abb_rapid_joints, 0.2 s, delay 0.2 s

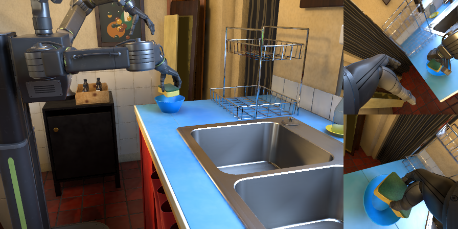R joints 94 19 -94 99 59 -69 66, 542 43 105, 0 0 -100, 94 35 0, 49, tips 14 8 105, 17 69 105, 3 70 106, -11 66 102, -23 66 91. L joints 154 48 -118 116 103 -76 62, 447 172 345, 0 0 -100, -100 0 0, 81, tips 13 10 103, 18 -89 104, 3 -90 105, -11 -90 102, -24 -88 86. Torso joints 732. Camera 250 -1227 417, 22 92 -32, 97 -23 -1
T_ROB_R: MoveAbsJ [93.7,19.2,-94.1,98.6,59.5,-69.0,66.1], vmax, fine, tool0;
T_ROB_R: g_MoveTo 48.8;
T_ROB_R: Set_thumb [13.6,8.1,104.7];
T_ROB_R: Set_index [17.5,69.0,105.5];
T_ROB_R: Set_middle [3.2,70.0,105.7];
T_ROB_R: Set_ring [-10.7,66.2,102.2];
T_ROB_R: Set_little [-23.0,66.3,91.4];
T_ROB_L: MoveAbsJ [153.8,47.8,-117.8,115.7,103.1,-76.2,62.0], vmax, fine, tool0;
T_ROB_L: g_MoveTo 80.6;
T_ROB_L: Set_thumb [12.6,10.3,103.3];
T_ROB_L: Set_index [17.7,-89.0,104.3];
T_ROB_L: Set_middle [3.4,-89.5,105.2];
T_ROB_L: Set_ring [-10.5,-90.1,102.1];
T_ROB_L: Set_little [-23.7,-87.9,85.7];
Set_torso [732.0];

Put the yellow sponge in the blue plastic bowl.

T_ROB_R: MoveAbsJ [93.1,18.5,-93.8,97.8,59.2,-69.0,65.5], vmax, fine, tool0;
T_ROB_R: g_MoveTo 33.3;
T_ROB_R: Set_thumb [12.6,13.9,104.4];
T_ROB_R: Set_index [17.5,67.3,105.5];
T_ROB_R: Set_middle [3.2,69.0,105.5];
T_ROB_R: Set_ring [-10.2,64.6,102.6];
T_ROB_R: Set_little [-23.0,66.1,91.4];
T_ROB_L: MoveAbsJ [153.7,47.9,-117.9,116.0,102.8,-76.0,62.2], vmax, fine, tool0;
Set_torso [734.2];
